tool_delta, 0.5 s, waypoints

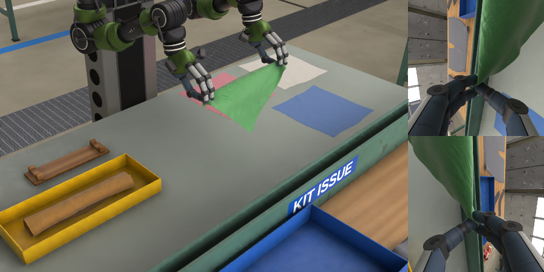R 17 636 1167, 58 59 -56, 43 -81 -41, 0, tips 0 -7 146, 12 2 146, -12 4 148. L 240 633 1390, 58 59 -56, -42 81 41, 0, tips 0 6 146, 12 -5 146, -12 -4 147. Base. Camera 1724, 1 54 84, 100 -2 0

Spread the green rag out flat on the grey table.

R501501502t500534477i500476485m500472483 L499500502500500500501t500467477i500525485m500528483 B487497500
